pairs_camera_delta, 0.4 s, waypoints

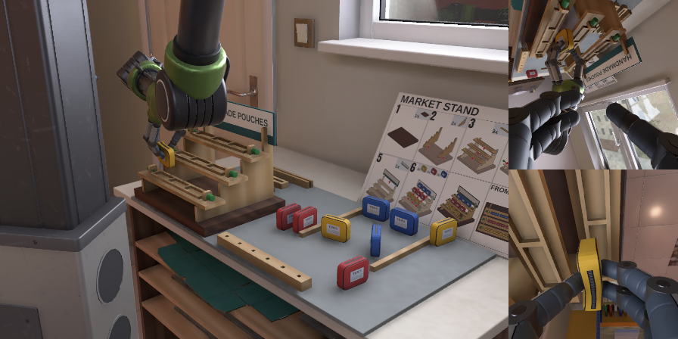R -222 -51 1394, -12 80 59, -79 28 -55, 9, tips 0 -14 146, 12 13 147, -12 11 146. L -420 -221 1416, 93 37 2, 25 -68 69, 25, tips 0 22 146, 12 -20 147, -12 -20 147. Base. Camera 1419, -3 -94 -33

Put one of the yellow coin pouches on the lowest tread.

R: position x=-8 y=+21 z=+3 rotation rx=+0.8 ry=-0.6 rz=+0.5 grip=-2 thumb thumb_x=+0 thumb_y=+1 thumb_z=+0 index index_x=+0 index_y=-1 index_z=-1 middle middle_x=+0 middle_y=-1 middle_z=-1 | L: position x=+0 y=+0 z=+0 grip=-1 thumb thumb_x=+0 thumb_y=+0 thumb_z=+0 index index_x=+0 index_y=+0 index_z=+0 middle middle_x=+0 middle_y=+0 middle_z=+0 | base forward=+0 left=+0 turn_left=+0.0
